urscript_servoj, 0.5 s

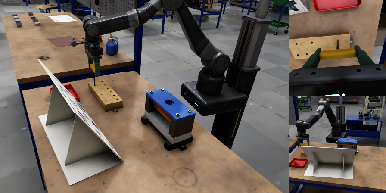R joints 7 51 52 0 77 -15, 691 -140 130, 0 0 -100, 14 -99 0, 84. Torso joints 457. Base. Camera 881 934 624, -35 -78 -51, -93 37 6
servoj([0.1176, 0.8895, 0.9142, 0.0010, 1.3382, -0.2591])
rq_move(60)
set_torso([0.457])
set_base([0.000, 0.000, 0.0000])

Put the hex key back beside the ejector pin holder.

servoj([0.1183, 0.8913, 0.9188, 0.0026, 1.3324, -0.2673])
rq_move(14)
set_base([0.000, 0.000, 0.0001])
